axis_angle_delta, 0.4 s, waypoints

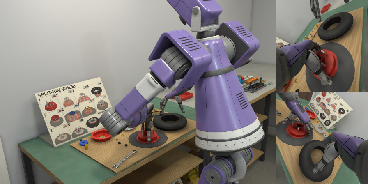R 346 -179 114, 0 0 -100, 87 50 0, 96, tips 15 -12 123, 21 106 124, 4 106 125, -13 107 122. L 357 7 32, 0 0 -100, -71 71 0, 96, tips 16 21 118, 21 -116 119, 4 -116 120, -13 -115 117. Base. Camera -591 967 709, 69 -65 -31, -70 -71 -5

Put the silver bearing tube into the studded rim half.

right position: 0.0 0.0 0.0; thumb: 0.0 0.0 0.0; index: 0.0 0.0 0.0; middle: 0.0 0.0 0.0; ring: 0.0 0.0 0.0
left position: 0.0 0.0 1.8; gripper: 9.6; thumb: 0.0 0.0 0.0; index: 0.0 0.0 0.0; middle: 0.0 0.0 0.0; ring: 0.0 -0.1 -0.1
base: 0.0 0.0 0.0
